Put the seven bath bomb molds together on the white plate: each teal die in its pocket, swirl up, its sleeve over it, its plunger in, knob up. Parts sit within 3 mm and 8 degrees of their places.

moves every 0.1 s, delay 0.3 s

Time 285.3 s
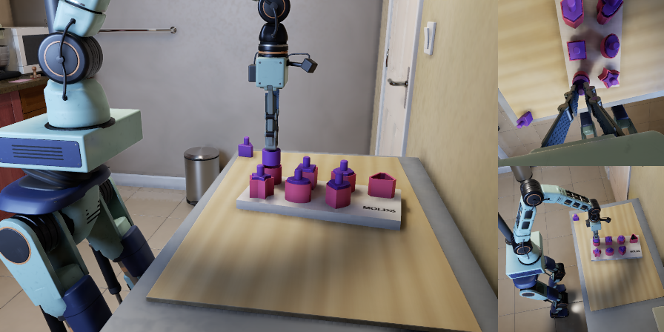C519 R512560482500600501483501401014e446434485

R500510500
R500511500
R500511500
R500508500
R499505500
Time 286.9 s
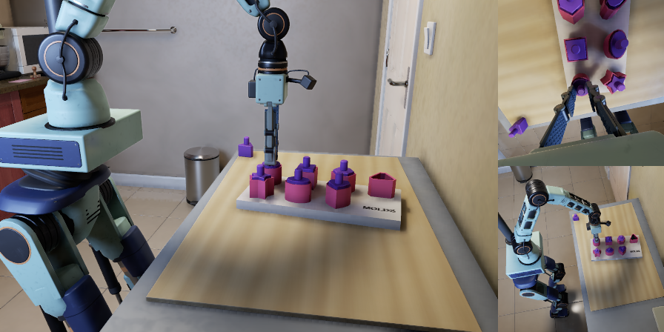C519 R512568482500600501483501401026e450437485

R499477503
R498477512500498500500
R494483527500495500500
R491490540500492500500
R490495548500489500500
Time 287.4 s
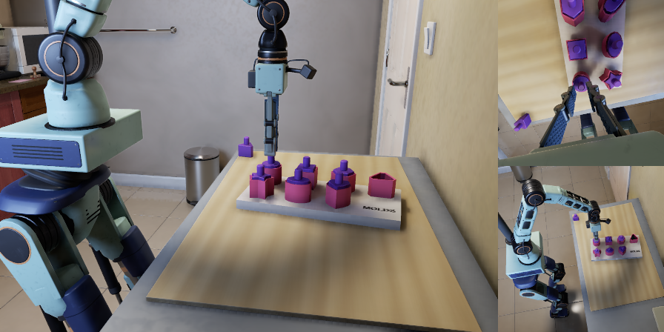C519 R512560483500600501483501401026e444433485

R489498552500488500505
R488500554500488500500
R488500554500488500500
R488500554501488500500
R489502552501489500500
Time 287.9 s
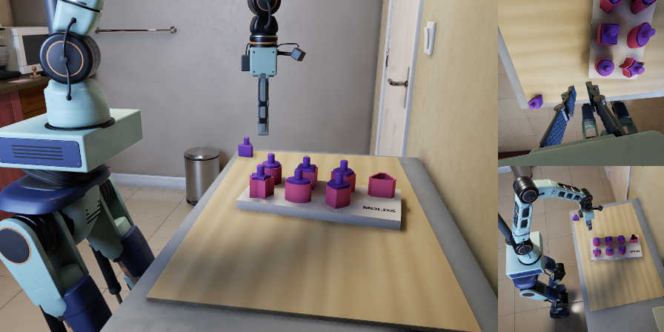C519 R507556507500600500501500400029e439432492

R488505553501489500500
R489510551501489500500
R490516545501490500500
R493520533501492500500
R496521518501495500500
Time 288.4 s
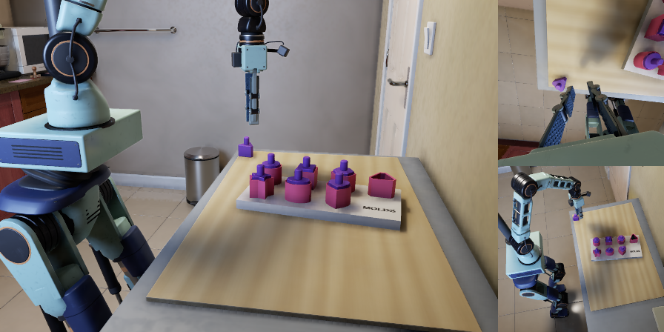C519 R501557534500600500521500402031e441433499

R498517506
R500510500
R500505500500500500500
R500502500
hold
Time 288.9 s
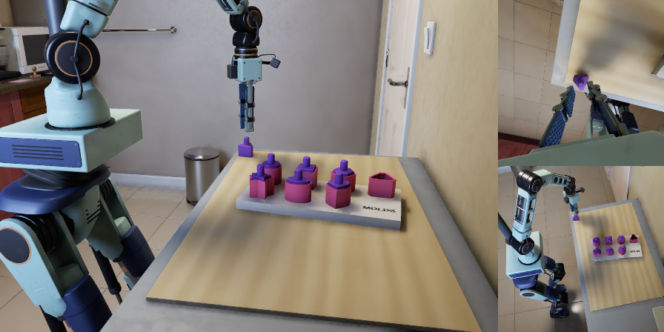C519 R498567549500600501533501406031e447438507

hold
hold
R500506500
R500512500500501500500
R500516500
R500516500
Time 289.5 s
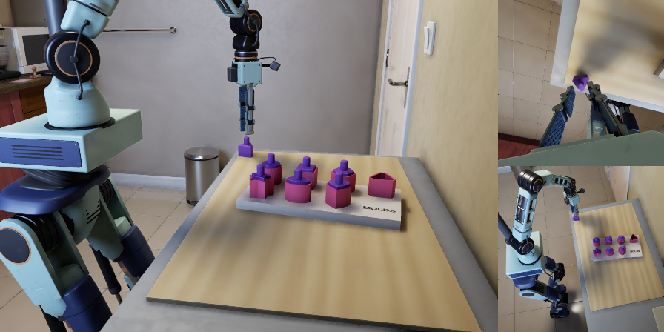C519 R498568549500600501533501406031e448439508

R500512500
R500507500
hold
hold
hold
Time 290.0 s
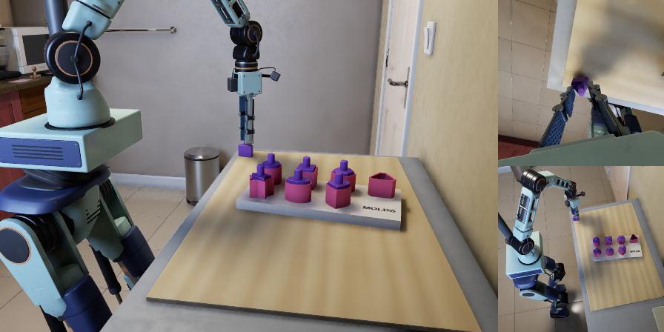C519 R498575549500600501532501405031e452442510

R500500500500500500468
hold
hold
hold
hold
hold
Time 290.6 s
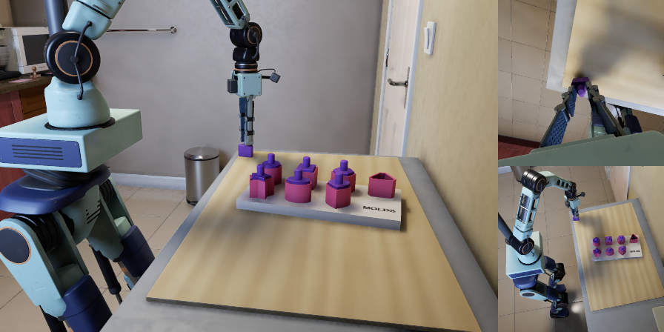C519 R498576549500600501532501405015e451442510

R500497500
R501491500
R503480497
R506469493
R512465485
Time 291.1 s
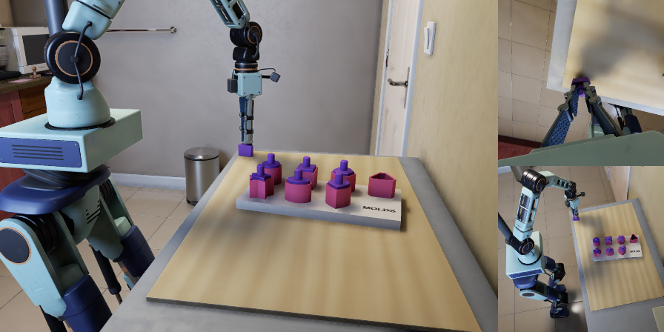C519 R498574549500600501532501405014e451441509

R520465476
R527470469500499501500
R530477465
R532484463
R533488462
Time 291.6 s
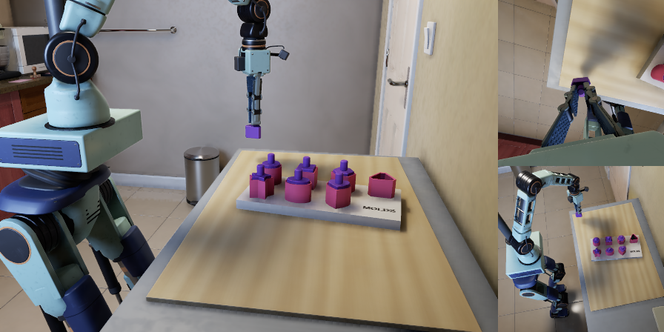C519 R505558541500600501532501405014e446436503

R533492461
R533495460500499499500
R533497461
R534498460
R535499460
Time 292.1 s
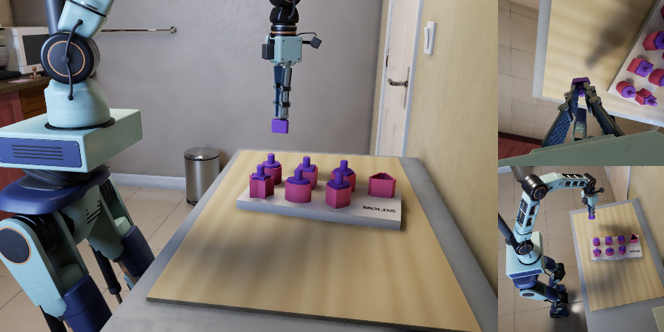C519 R524550518500600501533502406014e451438493

R534499460
R534500460499499499500
R534500460
R534500461
R534500461
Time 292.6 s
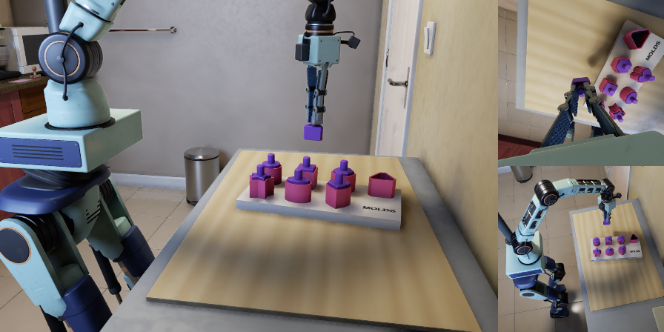C519 R543550495500600501534501406014e463446485

R534501461
R534502461500499499500
R533505462
R530510466
R522513475499500499500
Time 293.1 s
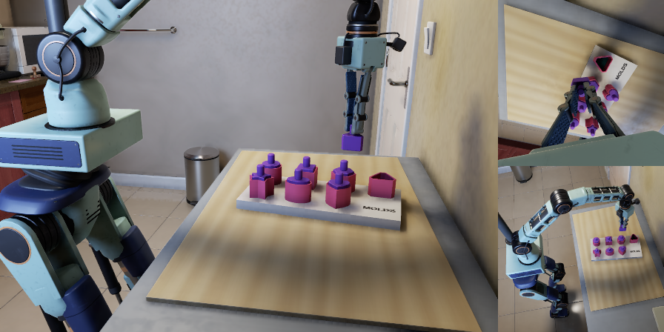C519 R559550476500600501535501406014e473456478

R512515486
R505512495
R501508499
R500504500
R500502500
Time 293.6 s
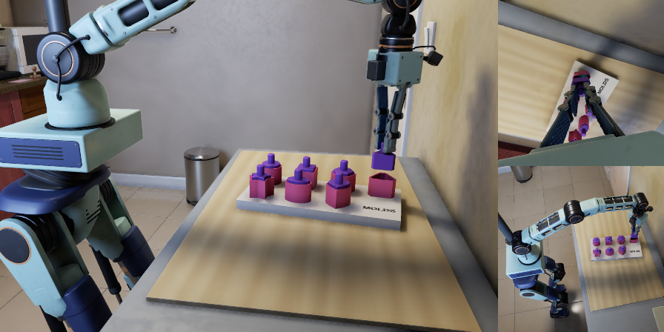C519 R571556462500600501535501406014e484474472

hold
hold
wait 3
R500502500500499500500
R500504501
R500505500
